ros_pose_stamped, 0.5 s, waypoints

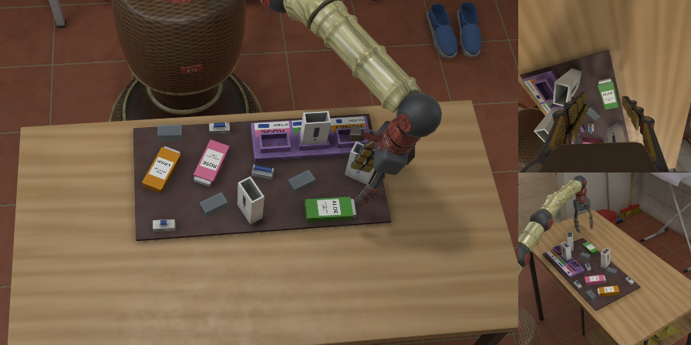R 781 283 964, -9 -22 -97, 95 -32 -1, 73. Camera 1551 -171 2442, -49 14 -86, 21 98 4
pose: {position: {x: 0.7810, y: 0.2833, z: 0.9643}, orientation: {x: 0.808, y: 0.578, z: -0.099, w: 0.064}}
gripper: {position: 0.0732}

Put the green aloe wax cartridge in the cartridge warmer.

pose: {position: {x: 0.7802, y: 0.2805, z: 0.8731}, orientation: {x: 0.749, y: 0.654, z: -0.082, w: 0.066}}
